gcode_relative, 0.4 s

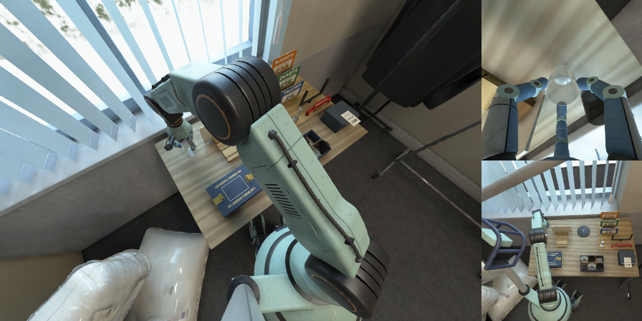R 417 412 76, -2 -1 -100, 74 67 -2, 48, tips 0 -32 146, 28 18 147, -26 15 146. Base. Camera 36 206 690, 42 -3 -91, -7 -100 0

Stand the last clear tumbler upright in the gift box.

G91 G1 X1.0 Y-2.1 Z58.2 A0.0 B0.0 C0.0 S33.1
